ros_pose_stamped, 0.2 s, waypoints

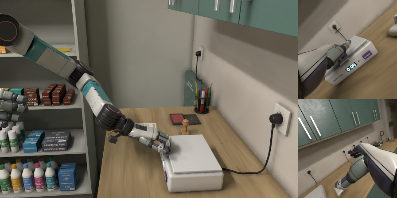R 462 36 402, 39 83 -39, 91 -30 27, 93, tips 15 -10 122, 21 103 119, 4 105 123, -13 105 119, -28 101 98. L 474 463 71, 27 22 -94, -72 -60 -35, 0, tips 64 -96 80, 23 -88 109, 5 -93 115, -13 -87 111, -33 -76 96. Camera 971 -171 592, -60 72 -35, 76 64 0
right_pose: {position: {x: 0.4621, y: 0.0365, z: 0.4019}, orientation: {x: -0.629, y: -0.547, z: -0.504, w: 0.224}}
right_gripper: {position: 0.0931}
right_thumb: {thumb_x: 0.0148, thumb_y: -0.0097, thumb_z: 0.1220}
right_index: {index_x: 0.0213, index_y: 0.1034, index_z: 0.1191}
right_middle: {middle_x: 0.0039, middle_y: 0.1051, middle_z: 0.1229}
right_ring: {ring_x: -0.0126, ring_y: 0.1054, ring_z: 0.1195}
right_little: {little_x: -0.0284, little_y: 0.1015, little_z: 0.0984}
left_pose: {position: {x: 0.4742, y: 0.4632, z: 0.0707}, orientation: {x: -0.891, y: 0.416, z: -0.076, w: 0.162}}
left_gripper: {position: 0.0000}
left_thumb: {thumb_x: 0.0638, thumb_y: -0.0958, thumb_z: 0.0801}
left_index: {index_x: 0.0230, index_y: -0.0884, index_z: 0.1093}
left_middle: {middle_x: 0.0047, middle_y: -0.0933, middle_z: 0.1155}
left_ring: {ring_x: -0.0133, ring_y: -0.0873, ring_z: 0.1111}
left_little: {little_x: -0.0332, little_y: -0.0765, little_z: 0.0960}

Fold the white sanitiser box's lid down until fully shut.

right_pose: {position: {x: 0.4628, y: 0.0374, z: 0.4017}, orientation: {x: -0.629, y: -0.547, z: -0.504, w: 0.224}}
left_pose: {position: {x: 0.4630, y: 0.4568, z: 0.1154}, orientation: {x: -0.892, y: 0.417, z: -0.075, w: 0.158}}
left_thumb: {thumb_x: 0.0639, thumb_y: -0.0957, thumb_z: 0.0802}
left_index: {index_x: 0.0228, index_y: -0.0888, index_z: 0.1091}
left_middle: {middle_x: 0.0048, middle_y: -0.0931, middle_z: 0.1155}
left_ring: {ring_x: -0.0133, ring_y: -0.0872, ring_z: 0.1111}
